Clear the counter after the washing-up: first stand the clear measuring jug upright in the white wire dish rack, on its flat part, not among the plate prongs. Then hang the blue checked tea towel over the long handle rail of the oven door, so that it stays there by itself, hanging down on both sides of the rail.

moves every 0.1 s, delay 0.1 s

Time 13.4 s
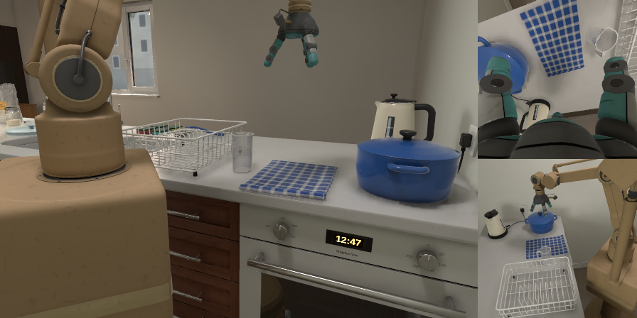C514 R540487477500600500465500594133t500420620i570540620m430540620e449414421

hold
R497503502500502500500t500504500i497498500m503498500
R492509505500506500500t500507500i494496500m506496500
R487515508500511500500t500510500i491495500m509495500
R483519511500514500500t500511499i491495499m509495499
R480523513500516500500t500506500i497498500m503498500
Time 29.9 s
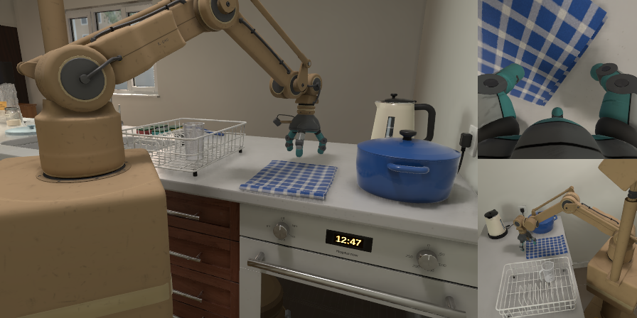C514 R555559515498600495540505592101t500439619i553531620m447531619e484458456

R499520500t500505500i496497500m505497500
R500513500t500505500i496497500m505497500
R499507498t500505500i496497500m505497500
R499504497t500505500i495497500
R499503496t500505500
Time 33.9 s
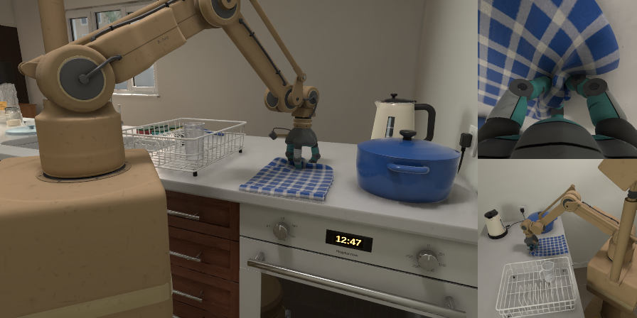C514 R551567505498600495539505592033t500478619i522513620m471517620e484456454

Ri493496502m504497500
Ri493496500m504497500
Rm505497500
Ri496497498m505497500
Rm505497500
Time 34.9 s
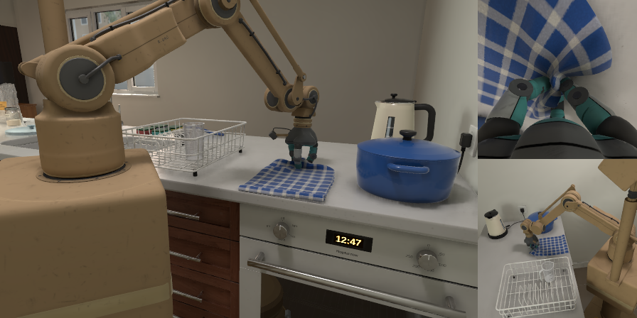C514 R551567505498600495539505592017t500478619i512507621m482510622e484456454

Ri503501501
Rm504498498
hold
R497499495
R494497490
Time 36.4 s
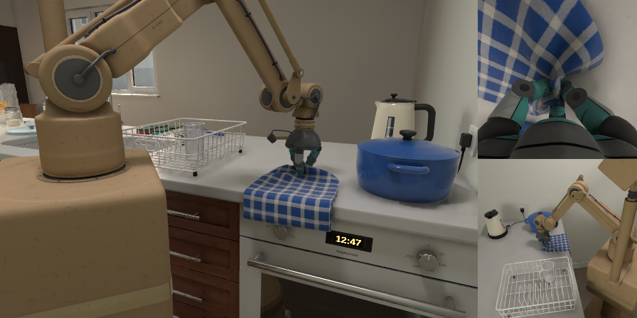C514 R548565480499600498540503591006t500482617i510506620m489506621e483444442

R511499475501500499500
R511499475t500517489
R511498475i476486475
R511498476
R510498476501501500500
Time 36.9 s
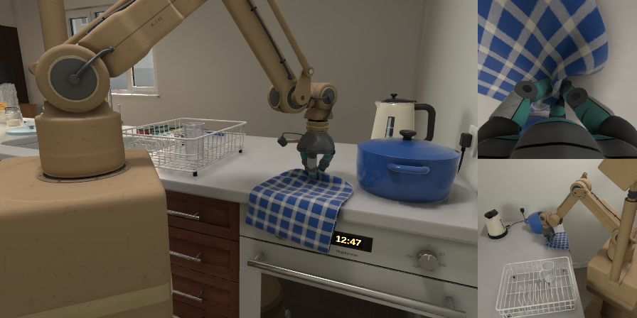C514 R555564466499600499540501591005t500484618i510506620m489506621e486443435

R509497474
R508497474
R507496475
R506495475
R505495474
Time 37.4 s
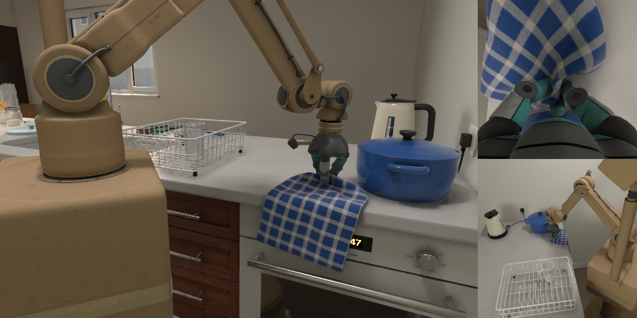C514 R559563452499600500541500591005t500484618i510506620m489506621e488442428

R503496474
R501497474
R498498474
R495500474
R493501476
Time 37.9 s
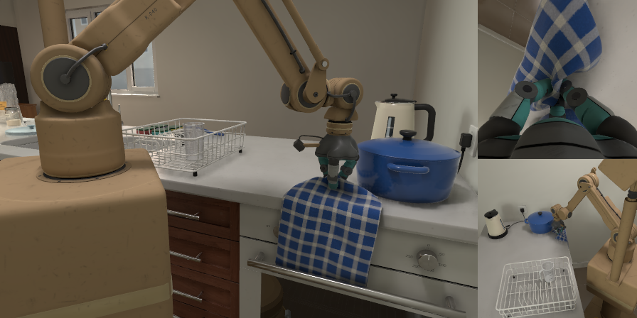C514 R560561438499600500541500591005t500484618i510506620m489506621e488439421

R493502478
R494502482
R496501488
R498500493
hold
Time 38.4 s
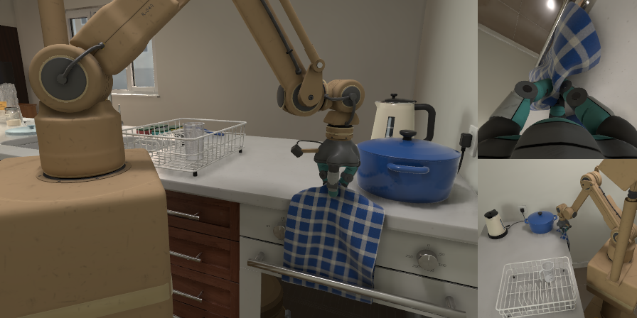C514 R557562428499600500541500591005t500484618i510506620m489506621e487437416

hold
hold
hold
hold
hold
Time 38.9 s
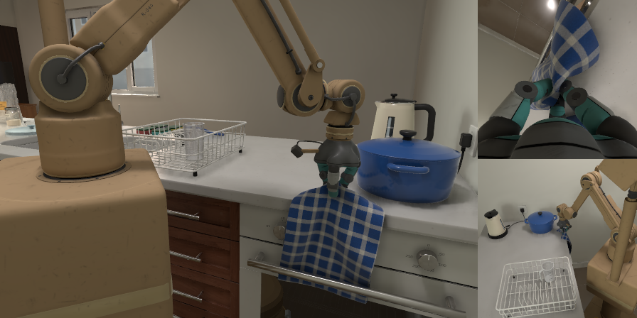C514 R557562428499600500541500591005t500484618i510506620m489506621e487437416

hold
hold
hold
hold
hold
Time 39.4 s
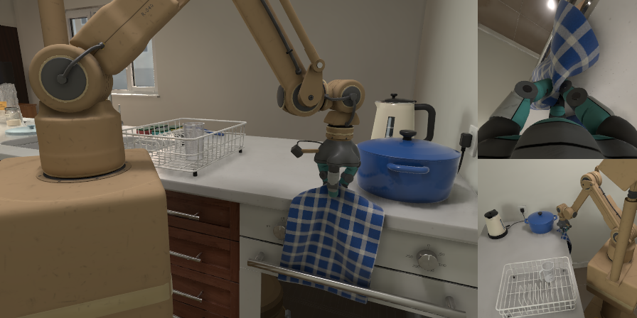C514 R557562428499600500541500591005t500484618i510506620m489506621e487437416

hold
R499500499
R496501493502500500500
R494501487504500500500
R491502480505500501500
R489504476507500501500
R489507475507501501500
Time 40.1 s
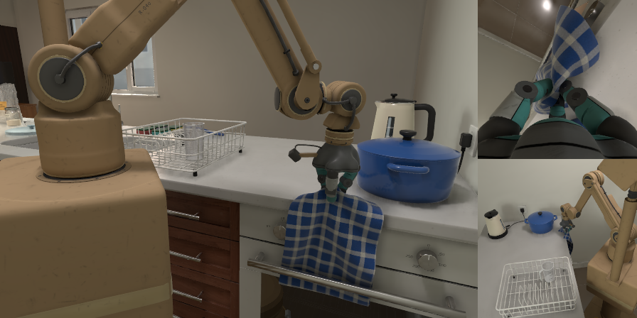C514 R554563421499600506541495591005t500484618i510506620m489506621e487437412

R489510476507501501500
R490514478507501502500
R492519481508501502500
R494523485508500502500
R495525488507500501500
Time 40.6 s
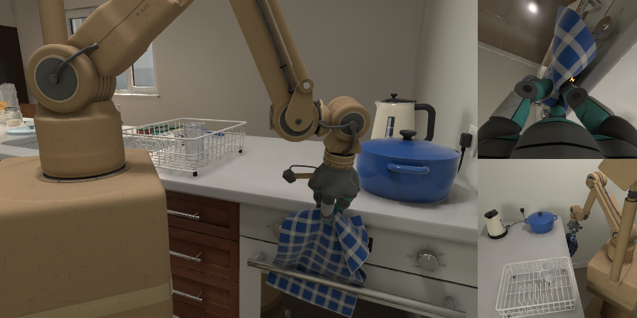C514 R549572410497598521543483589005t500484618i510506620m489506621e491440402

R496526491507500501500
R497527493506500501500
R498528495503501501500
R499528497
R499526499
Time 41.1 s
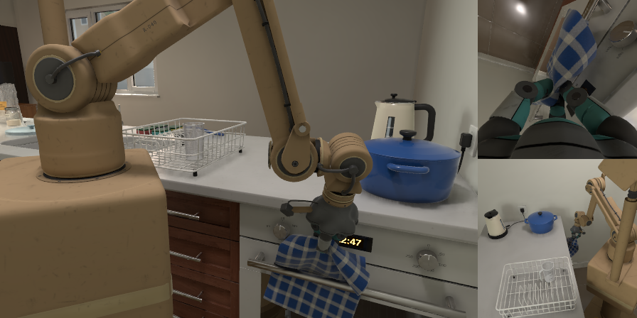C514 R547587406495595530544475586005t500484618i510506620m489506621e500453395

R499524500
R500519500
R500513500
R499506500
hold
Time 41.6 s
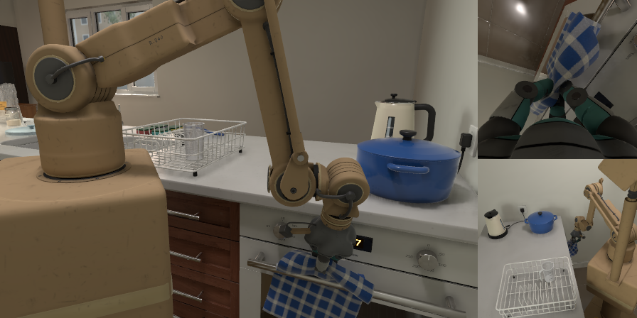C514 R547598406495595530544475586005t500484618i510506620m489506621e505464394

R500500500
hold
hold
hold
hold
hold
